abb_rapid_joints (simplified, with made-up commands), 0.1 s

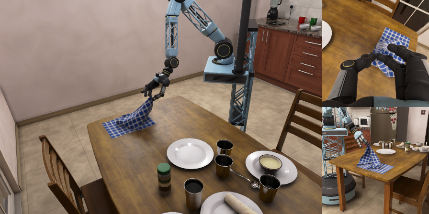R joints -4 38 38 138 -4 -30 52, 489 444 201, 34 65 -69, 92 -38 10, 0, tips 0 -10 174, 30 41 178, 0 13 175, -30 125 157. Torso joints 541. Camera 0 1835 968, 26 -83 -50, -96 -27 -5
MoveAbsJ [-4.5,38.1,38.1,137.6,-4.4,-30.1,52.3], v10, fine, tool0;
g_MoveTo 0.0;
Set_thumb [0.0,-9.9,174.2];
Set_index [30.3,40.8,177.7];
Set_middle [0.0,12.8,175.2];
Set_ring [-30.3,124.8,156.8];
Set_torso [540.7];

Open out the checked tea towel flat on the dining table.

MoveAbsJ [2.6,36.6,41.5,141.9,-9.6,-24.5,53.8], v300, fine, tool0;
Set_thumb [0.0,-4.4,171.8];
Set_index [30.3,41.0,178.1];
Set_middle [0.0,0.8,169.9];
Set_ring [-30.3,124.6,156.1];
